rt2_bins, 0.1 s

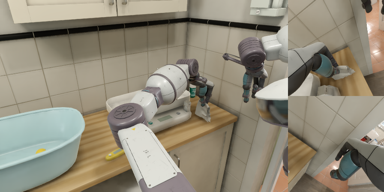R 545 -451 214, 0 0 -100, 8 -100 0, 24, tips 21 28 154, 22 89 155, 9 54 93. L 743 -382 113, -3 -5 -100, -14 99 -4, 0, tips 21 -50 153, 25 -69 156, 9 -56 79. Camera 83 358 625, 78 -44 -44, -50 -86 -3

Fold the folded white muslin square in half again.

0 128 128 128 128 128 128 203 128 128 128 128 128 128 128 128 128 128 122 122 130 130 128 255 128 128 128 128 128 128 128 128 128
